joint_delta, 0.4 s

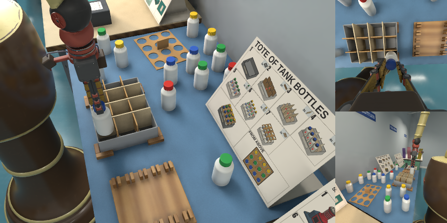R joints 44 11 42 112 3 15 -46, 320 -275 201, 1 0 -100, -2 -100 -1, 31. Torso joints 375. Base. Camera 322 -855 777, 22 63 -75, 94 -34 0

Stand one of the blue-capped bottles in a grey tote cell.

R501526516484505474494492 B500500500
